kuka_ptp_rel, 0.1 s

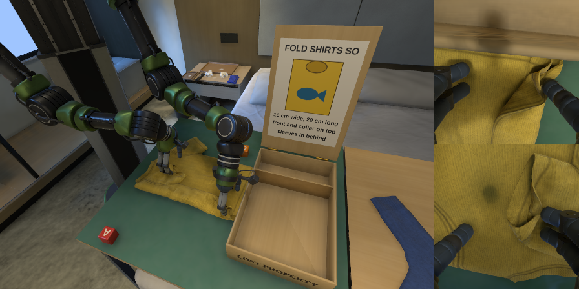R joints -46 23 70 40 -90 94, 400 207 29, 0 -1 -100, 68 -73 1, 70, tips 0 -44 146, 12 43 147, -12 43 147. L joints 15 24 69 34 -76 114, 639 315 32, -2 2 -100, 68 -73 -3, 76, tips 0 47 146, 12 -46 147, -12 -46 147. Torso joints 662. Base. Camera 996 148 607, -69 28 -66, 43 90 -7

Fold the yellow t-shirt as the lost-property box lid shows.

R: PTP_REL {A1 -0.48, A2 0.03, A3 -0.04, A4 -0.02, A5 0.32, A6 0.36}
R: GRIP(70.2)
L: PTP_REL {A1 0.47, A2 -0.32, A3 0.48, A4 0.09, A5 -0.41, A6 -0.30}
L: GRIP(76.4)
